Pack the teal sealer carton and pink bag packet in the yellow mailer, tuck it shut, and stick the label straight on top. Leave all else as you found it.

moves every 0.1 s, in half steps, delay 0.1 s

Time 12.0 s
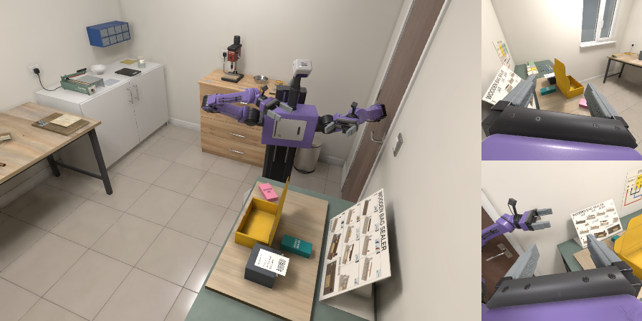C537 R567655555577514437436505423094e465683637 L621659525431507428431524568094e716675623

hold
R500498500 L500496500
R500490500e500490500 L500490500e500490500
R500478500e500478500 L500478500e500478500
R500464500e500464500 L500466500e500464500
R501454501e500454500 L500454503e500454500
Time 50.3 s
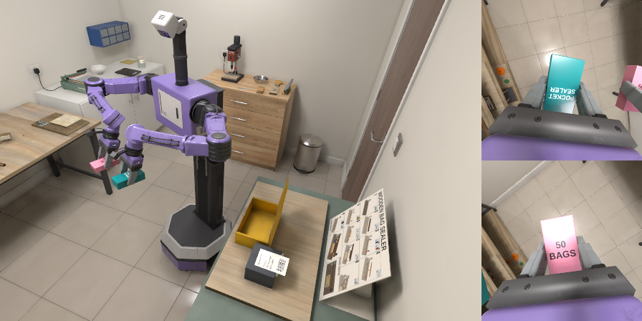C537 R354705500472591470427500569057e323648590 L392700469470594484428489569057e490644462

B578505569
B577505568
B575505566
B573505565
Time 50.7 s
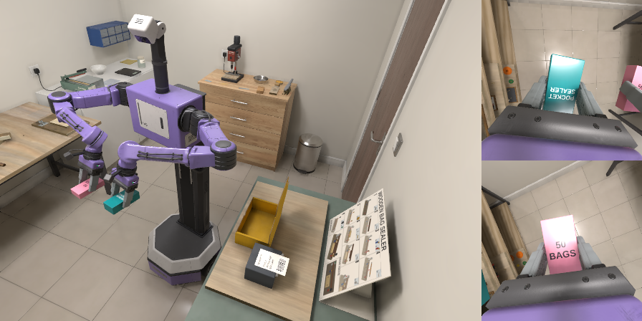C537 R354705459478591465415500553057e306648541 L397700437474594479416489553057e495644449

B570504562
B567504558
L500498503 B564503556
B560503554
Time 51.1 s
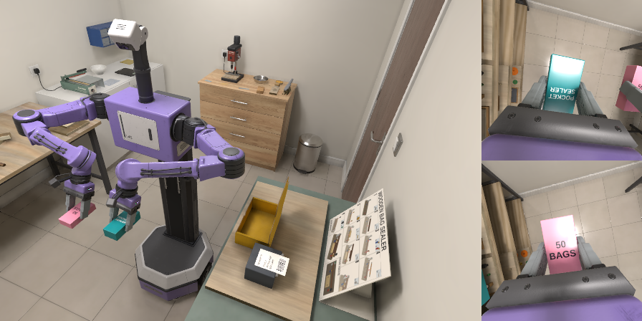C537 R361705423485591461407500536057e299648494 L408700409478594474408489536057e502644439

B557502550
R500498503 B553502548
B549502542
B544502540
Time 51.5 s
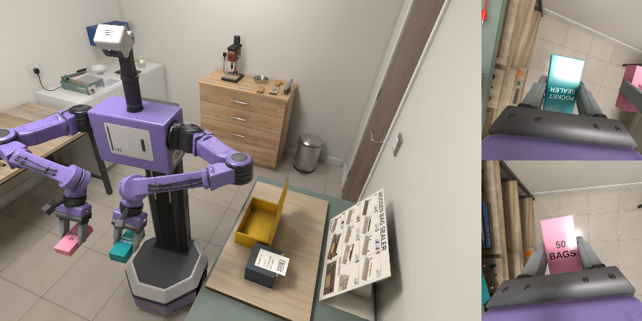C537 R372705395491591460402500522057e300648455 L420700388482594472403489523057e508644431

B540501535
B536501530
B531501526
B526500523
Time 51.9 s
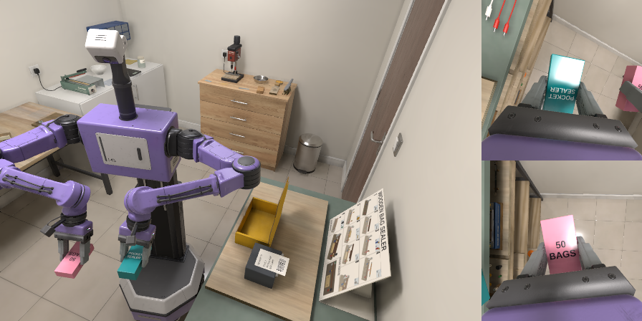C537 R382705377495591459401500512057e304648428 L430700375485594470401489513057e514644427

B521500517
R497498506 L497496503 B516500514
B511500511
B506500507
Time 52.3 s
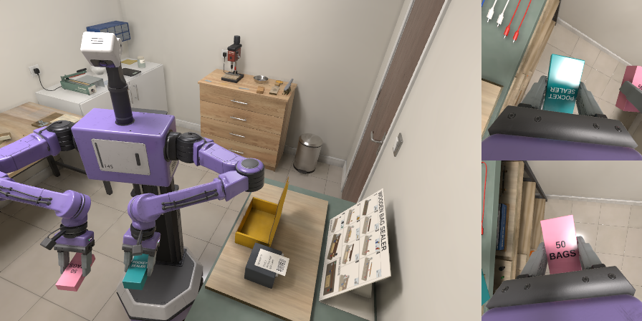C537 R387705368497591459400500507057e307648414 L435700368487594469401489508057e517644424

B502500505
B500500510
B499500517
R501498501 B499500526
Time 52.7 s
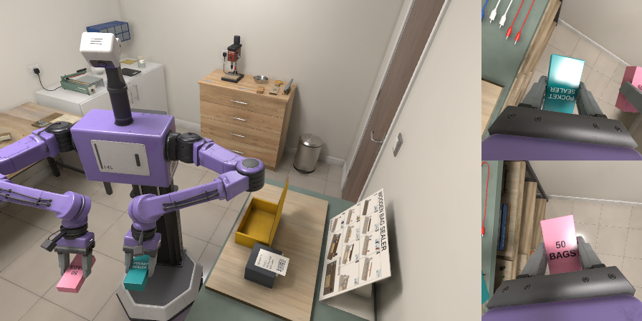C537 R388705367498591459400500506057e308648411 L436700368487594469401489506057e518644423

R504498499 L504500501 B500500534
B500500541
B500500548
B500500554
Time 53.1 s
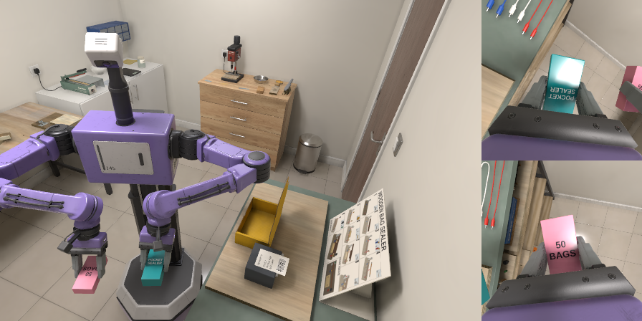C537 R400705367502591459400500496057e315648403 L448700372490594468401489497057e523644434

B500500561
B500500566
R501500501 B500500572
L501498501 B500500577
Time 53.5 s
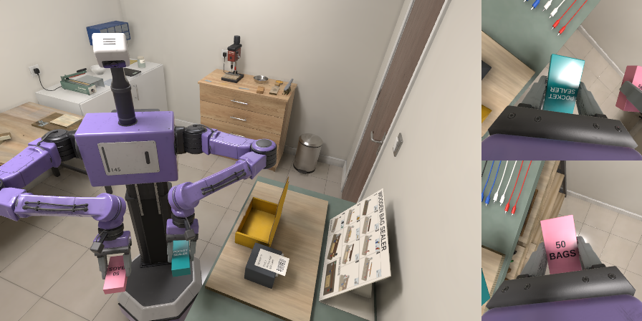C537 R421705368509591459402500479057e330648391 L467700382496594467403489480057e531644454

B499500581
R501498501 B499500584
R500498503 L500498503 B500500588
L500498503 B500500591
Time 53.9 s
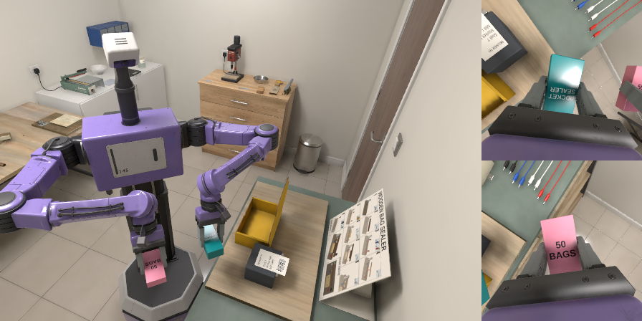C537 R448705376517591462409500458057e354648378 L490700400503594467410489459057e535644483

B500500592
B499500592
B500500592
B499500592
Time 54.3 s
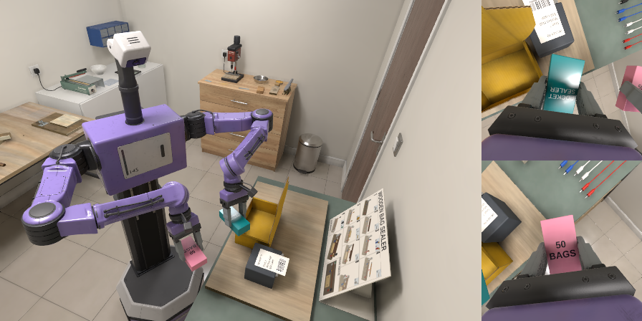C537 R475705391526591468423500437057e383648369 L510700425511594468423489438057e533644517

R499498501 B500500591
B499500588
B500500585
B500500581
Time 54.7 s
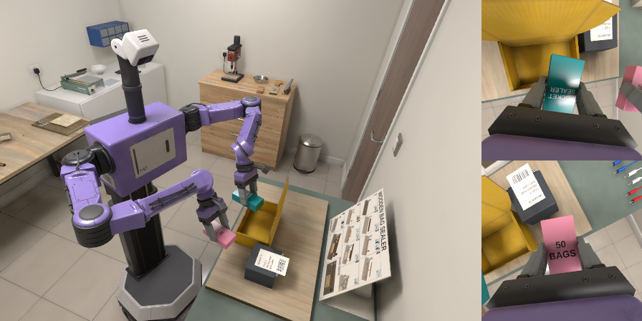C537 R497705413533591475440500420057e414648369 L523700454519594472440489421057e522644549

B500500577
B499500572
B499500567
B500500561
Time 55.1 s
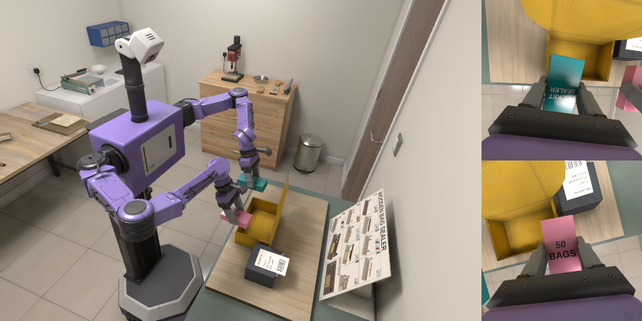C537 R511705434538591483458500409057e440648374 L528700480524594477458489410057e507644574

B500500554
B500500547
R499500496 L500498497 B500500539
L497498497 B500500532
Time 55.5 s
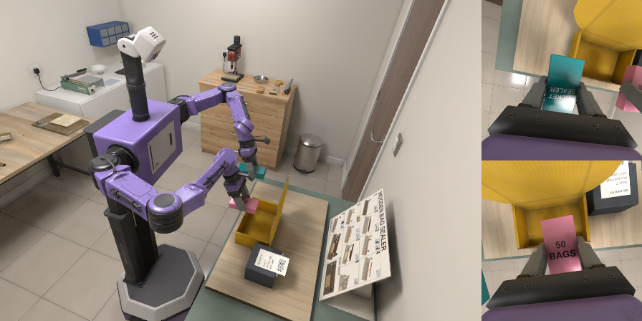C537 R518705451540591488472500404057e457648382 L528700499527594480472489405057e493644589

B500500524
L499498496 B500500516
B500500508
hold
